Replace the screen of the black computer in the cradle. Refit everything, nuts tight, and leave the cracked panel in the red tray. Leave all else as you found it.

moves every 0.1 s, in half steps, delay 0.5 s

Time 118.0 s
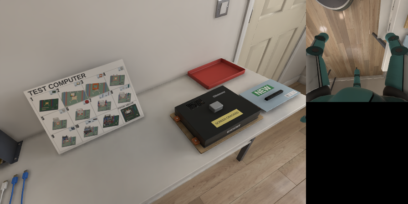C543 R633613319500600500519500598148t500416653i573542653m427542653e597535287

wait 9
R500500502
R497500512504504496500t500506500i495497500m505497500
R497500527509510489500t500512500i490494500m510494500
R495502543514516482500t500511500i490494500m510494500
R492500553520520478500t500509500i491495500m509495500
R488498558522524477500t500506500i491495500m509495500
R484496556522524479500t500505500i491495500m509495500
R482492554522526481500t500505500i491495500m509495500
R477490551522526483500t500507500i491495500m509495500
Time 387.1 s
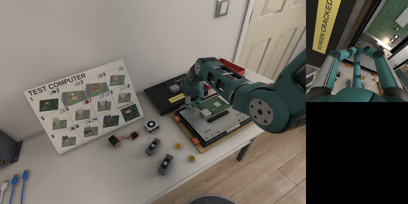C543 R531629379500600499550499414006t500489653i511506653m491505654e556559301

R500518500500538500500
R500516498498584498500
R500514498498598498500
R500514498500594500500i502501502
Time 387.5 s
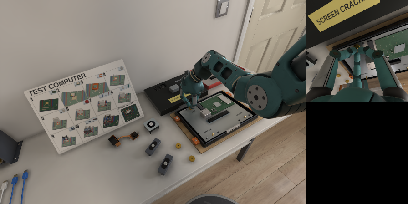C543 R531629378500600500590500457005t500489653i510506653m491505652e558557308

R498514500502578500500m499501502
R498514500502546500500
Ri503502502
R500514500500504500500m498501502
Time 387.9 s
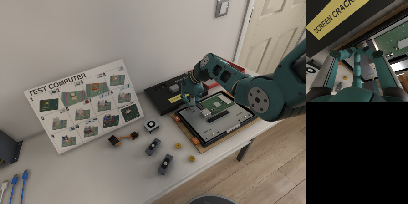C543 R531630379500600500576500435003t500489653i508505651m491505651e557557307

hold
R500510500t500496500i507504502m494503502
R500498500t500490500i514508502m488507502
R500488500500490500500i516509502m485509502
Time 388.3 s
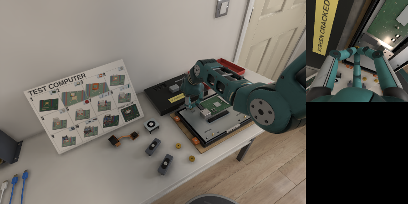C543 R531630379500600500541500409003t500489653i508505652m492505652e556559301

R500488500500460500500i511506501
R500494500500428500500i501501500m498501500
R500498500502410500500i497498499m503499499
R500498502502402500500i496498499
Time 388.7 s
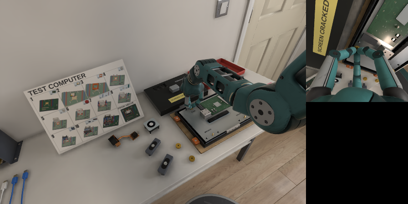C543 R531630379500600500541500409006t500487653i509505652m491505652e556559301

R501500504502400500500
R499500504500404500500
R500506502500436500500
R500512502
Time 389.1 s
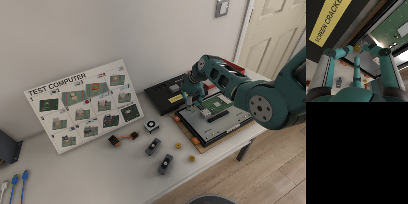C543 R531629378500600499570499428030t500480653i521512653m479512653e557558302

R502516498
R502516498500500500500
hold
R500506500
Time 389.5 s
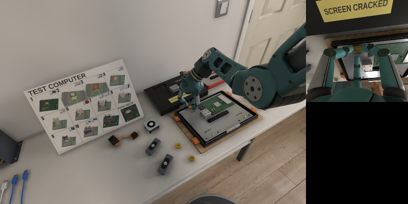C543 R531629379500600500599500489026t500480653i519511653m481511653e558555312

Rt500499500
hold
Rt500502500i498499500m502499500
Rt500505500i496498500m505497500
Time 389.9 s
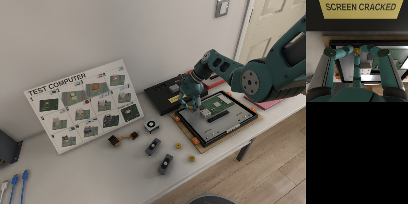C543 R531631379500600500600500494026t500480652i519511652m481511653e557553315

R500500500
Rt500505500i496498500m505497500
Rt500499500i500500499m505497500
Rt500511495i487492493m513492493
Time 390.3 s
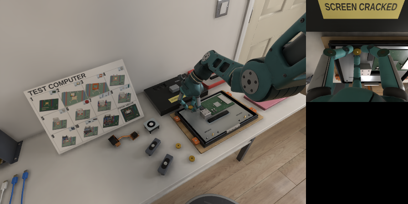C543 R531632379500600500600500494025t500479652i518510652m481511653e557553316

Rt500522488i474485482m526485481
Rt500523487i473484481m527484479
Ri474485482m526485480
R500502500500502500500t500523486i474485481m528484478
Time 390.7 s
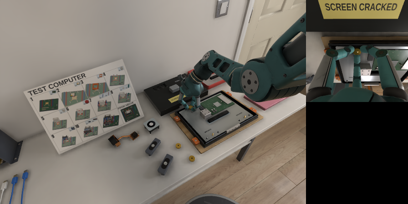C543 R531632379500600500600500494019t500483653i516509653m486508654e557553316

R500506500498524500500t500518489i475485481
R500506500498548500500t500519488i474485480
R500506500500562500500i473484479m528484477
R500508500500566500500t500520487i472484478
R500508500500566500500t500521486i472484477m529483475
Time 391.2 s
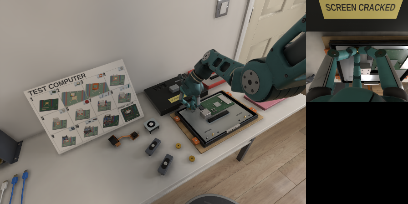C543 R531631379500600501600500494008t500489650i511507650m489506651e557553316

R500508500500566500500i471483476m530483474
R500508500500566500500t500522485i470483475m531482473
R500508500500564500500
R498508500502542500500t500523484i469482473m532481471
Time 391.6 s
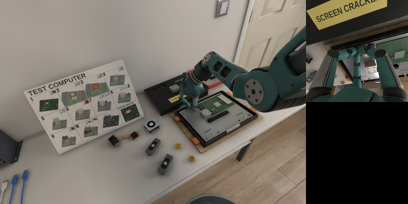C543 R531631379500600500592500461007t500489650i511507650m489506651e558555311

R500508500502518500500
hold
hold
R500494500498502500500
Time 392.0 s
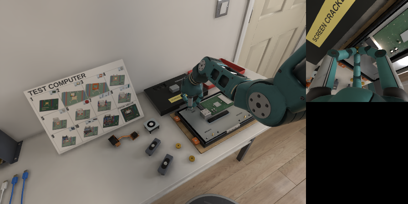C543 R531631379500600500565500424007t500490650i511507650m489506651e557558304

R500480500498496500500t500517489i475485481m526485480
R500478500500466500500t500503497i491495494m509495493
R500480500502434502500t500492502i505503501m495503500
R500480500503416503500t500490503i507504502m492505502
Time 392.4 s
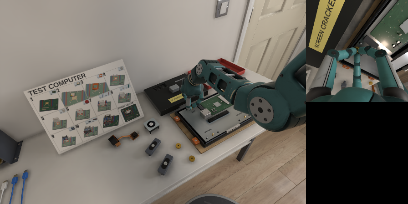C543 R531631379500600501554501416007t500490650i511507650m489506651e557558302

R500492498502414502500
R500502502500414500500
R499506506498418500500t500499500
R499510504498448500500
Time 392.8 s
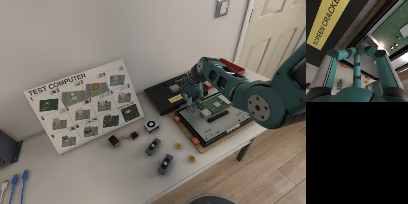C543 R531630379501600499567499426006t500490649i510506650m490506650e557559302

R500512500500480500500
R501514494
R501514496
hold
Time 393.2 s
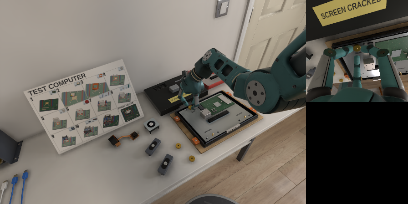C543 R531628379500600500598500478024t500479653i517510652m482510653e558556310

hold
hold
hold
hold
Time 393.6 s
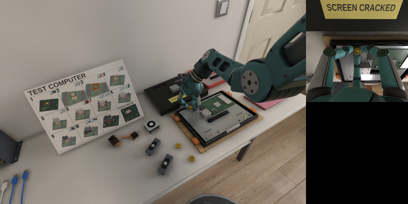C543 R531631379500600500600500494025t500480652i518510652m482510653e557553315

hold
hold
hold
hold
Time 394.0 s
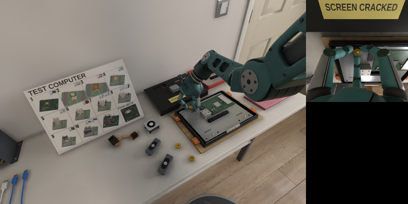C543 R531632379500600500600500494025t500479652i518510652m482510653e557553316

Rt500505500i496498500m505497500
hold
Rt500505500i496497500m505497500
Rt500501500i500500499m506497500
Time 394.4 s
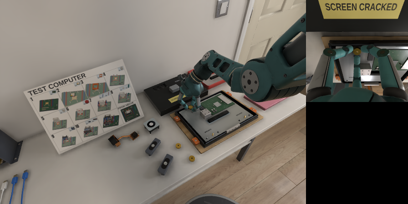C543 R531632379500600500600500494025t500479652i518510652m482510653e557553316

Rt500512494i485492491m515491491
Rt500522487i473484481m527484480
Rt500524485i471483479m529483476
Rt500522487i474485482m528484478
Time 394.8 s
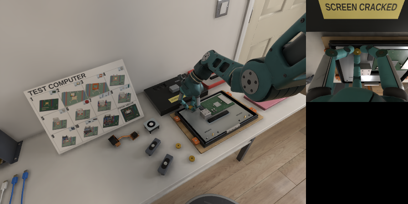C543 R531632379500600500600500494019t500482653i516509653m485509653e557553316

R500506498498502502500t500515491i477486483m524486482
R500506498498514502500t500516490i476486482m525486481
R500506498500526500500t500517490i475485482m526485480
R500506498500532500500t500517489i474485480m527485479
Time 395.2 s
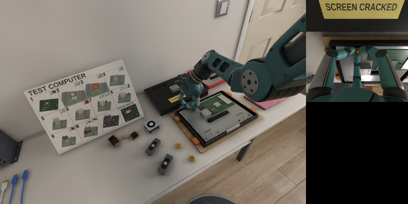C543 R531632379500600500600500494014t500485652i513508651m487507653e557553316

R500508498500534500500t500518489i473485480m527484478
R500508498500536500500t500519488i472484478m528484477
R500508498500536500500m529483476
R500508498498536500500t500520487i471483477m530483475
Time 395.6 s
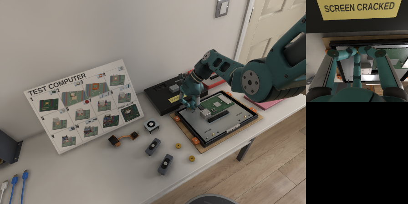C543 R531631379500600500599500488007t500490649i511507650m489506651e558553315

R500508498498534500500t500521486i470483475m530482474
R500508498500522500500t500522486i469482475m531482473
Rt500522485i469482474m532482472
Rt500523484i468481472m533481470
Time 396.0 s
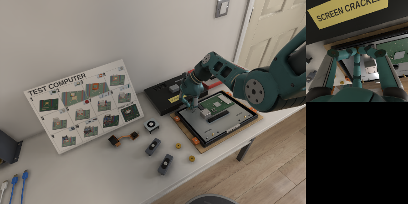C543 R531631379500600500594500465007t500490649i511507650m489506651e558555311

hold
R500504498m532481471
R500486498t500515490i477486482m524486481
R498466491t500498499i495497496m504497495
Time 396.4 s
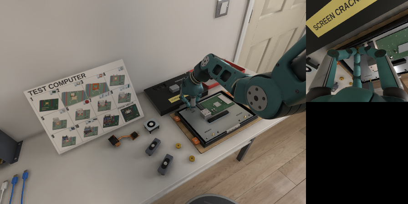C543 R531631379500600500586500449007t500490649i511507650m490506651e557557307

R483452464500504502500t500486503i510506502m489506501
R470452430t500482505i515508504m484509504
R462480404500504500500
R456494400
R456502402498502500500i502501500
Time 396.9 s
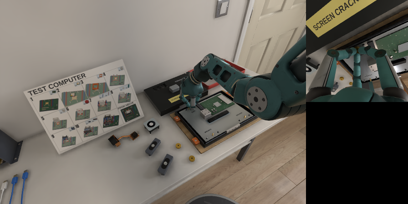C543 R531631379500600500586499449007t500489650i511507651m490506651e558557307

R455504404
R456504402498502500500
R458506403
R462520412500502502500
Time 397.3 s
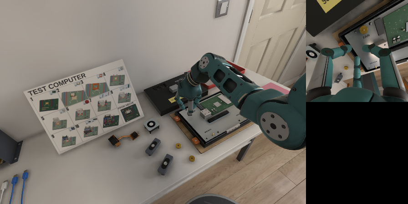C543 R524623364500600501585500447033t500475653i522513652m479512652e558560294

R469538428500502502500
R481548457
R493544486
R500528500
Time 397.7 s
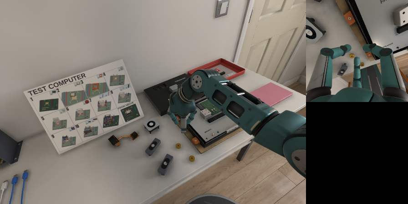C543 R515624344501600500584499446036t500474653i523513652m478513652e563562279

hold
R500500500
hold
hold
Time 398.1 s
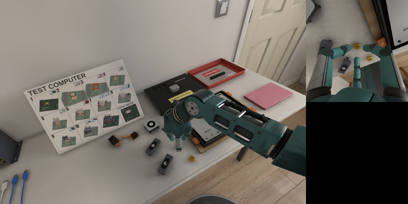C543 R510632331500600500583500445036t500474653i523513652m478513652e568562273

hold
hold
hold
R500502502
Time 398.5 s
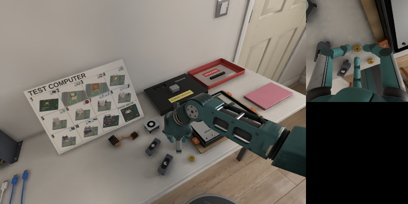C543 R510634331500600500583500445036t500474653i523513652m478513652e567562273

hold
hold
hold
R500508500t500506500i496498500m504498500
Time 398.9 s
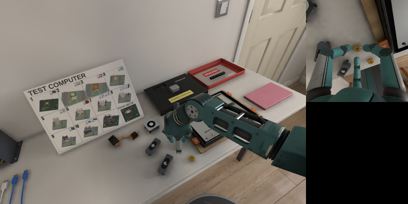C543 R510634331500600500583500445036t500474653i523513652m478513652e567562273

R500518500
R500522500502500498500t500506500i496498500m504497500
R500518500t500506500i496498500m505497500
R500510500t500506500i496498500
Rt500506500i496498500m505497500
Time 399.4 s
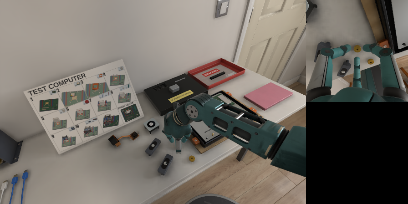C543 R510634331500600500583500445035t500474653i522513652m478513652e567562273

Rt500506500i496498500m505497500
Rt500505497i495497497m506497497
Rt500513492i484491490m517491489
Rt500521487i474485482m526485481
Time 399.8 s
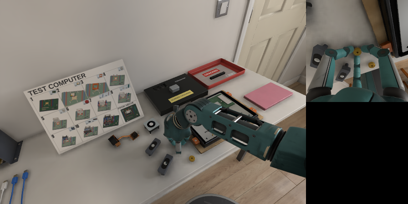C543 R510638331500600501583500445022t500483653i518510652m483510653e566562274

Rt500523486i472484480m528484479
Rt500521487i473484481m527484480
hold
hold
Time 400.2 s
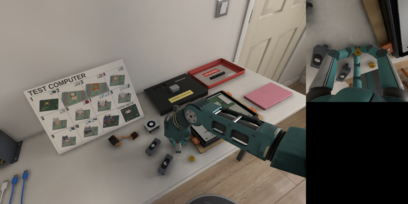C543 R509638331500600501583500445017t500486653i516509652m485509653e566562274

R500488500
R500476500
R500472500
R500474500
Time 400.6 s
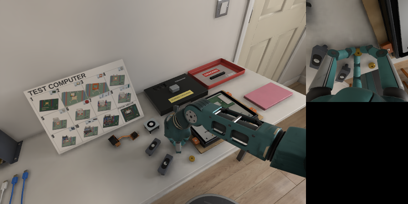C543 R510639331500600501583500445014t500487651i515509652m486508652e566562274

R500482500
hold
hold
hold
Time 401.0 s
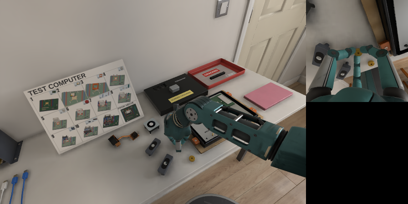C543 R510635331500600501583500445014t500487651i515509652m486508652e567562273

R500478500
R505458503500502500500
R534454514500508500500
R569464523498514500500
R589480532498518500500t500520488i472485480m528485480
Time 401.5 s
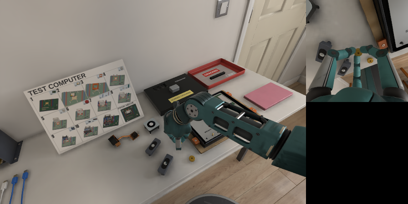C543 R510632331500600501583500445014t500487651i515509652m486508652e567562273

R599494536500520500500i472485480m528486480
R602502537500520500500i472485480m528486480
R601502536500520500500i472485480m528486480
R601502536500520498500i472485480m528486480
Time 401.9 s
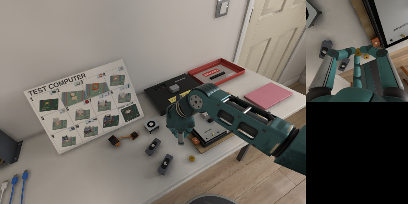C543 R514625333500600500581500442014t500487651i515509652m486508652e568562271

R602502539500520498500i472485480m528486480
R602502539500520498500i472485480m528486480
R602502539500520498500i472485480m528486480
R602502537500520498500i472485480m528486480
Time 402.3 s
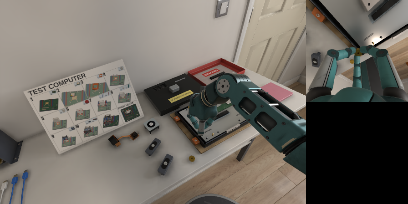C543 R535623340499600500572500431014t500487651i515509651m486508652e567561265

R602502537500520498500i472485480m528486480
R599502536498520498500i472485480m528486480
R593504535498520498500i472485480m528486480
R566516525500514498500i472485480m528486480
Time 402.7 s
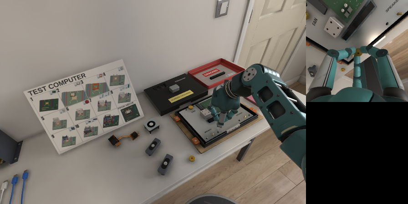C543 R554624347499600500563500422014t500487651i515509651m486508652e562562268

R536526512i472485480m528486480
R513520505500502498500i472485480m528486480
Ri472485480m528486480
Ri472485480m528486480
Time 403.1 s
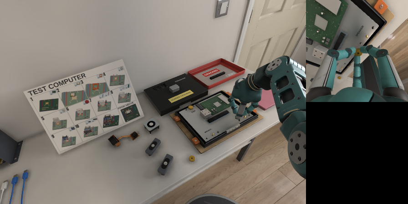C543 R575624355499600500550500414014t500487651i515509651m486508652e563562278

Ri472485480m529486480
Ri472485480m529486480
Ri471485480m529487480
Rt500520489i471485480m529487480
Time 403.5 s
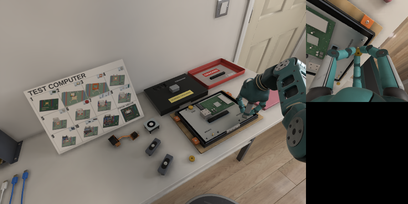C543 R585628359500600500545500410014t500487651i515509651m486508652e565562283

R498504500i471485480m529487480
R498508500i471485480m529487480
R500510500i471485480m529487480
R500508500i471486480m529487480
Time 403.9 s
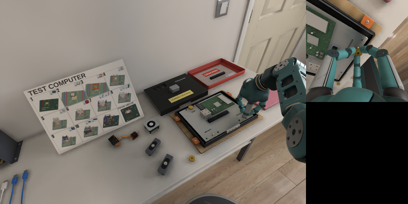C543 R585628359500600500545500410014t500487651i515509651m486508652e565562283

R500510500i471486480m529487480
R500512500i471486480m529487480
R500512500500500502500i471486480m529487480
R500510498i471486480m529487480
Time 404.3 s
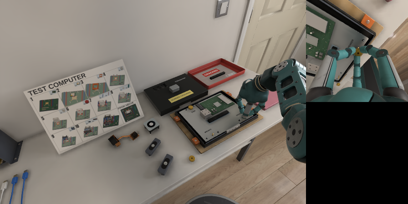C543 R584629359500600500545500410014t500487652i515509651m486508652e565562283

R500506498i471486480m529487480
Ri471486480m529487480
Ri471486480m529487480
Ri471486480m529487480
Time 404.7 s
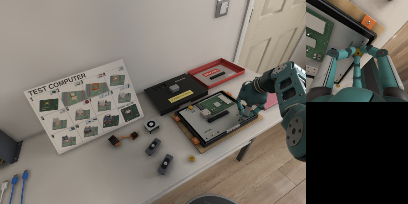C543 R585632359500600500545500410014t500487652i515509651m486508652e566562284

Rt500517491i476488485m524490485
Rt500506497i490495495m510496495
R498500500t500499500i500500501m499500500
Rt500499500i501500500
R500500500t500499500i501501500m499501500
R501494496t500498499i501501499m499501499
R503486495i501501499m498501499
R503482497t500499499m499501500
R500482498
R500486500t500497501i499500501
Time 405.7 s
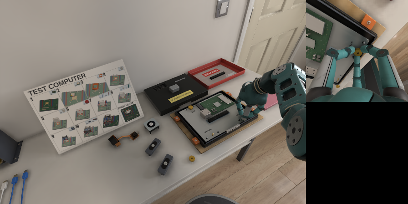C543 R585632359500600500544500410019t500485652i517510652m485509652e566562284

hold
hold
Rm499500500
R500500500500496498500t500502500i499499500m500500501
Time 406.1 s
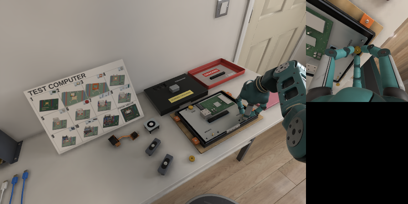C543 R585630358499600500544500410022t500483651i518510651m483510651e565562283

R500502500500464498500t500505500i496498500m505497501
R500502500500424500500m508495500
R502500502500402502500t500505500i496498500m505497500
R502500502500398502500t500505500i496498500m504497500
R500500502500398500500i496498500
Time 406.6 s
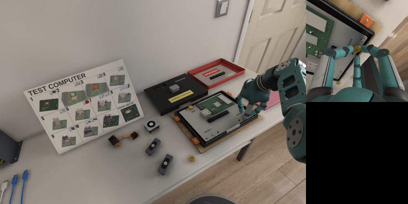C543 R585628358499600500544500410023t500480652i517510652m483510652e565562283

R500500500500398500500t500503499i496497498m505497498
R500498500500398500500t500511495i486492492m515491491
R500498500500404502500t500500501i499499500m499500500
R500500502498436502500t500498501i502501502
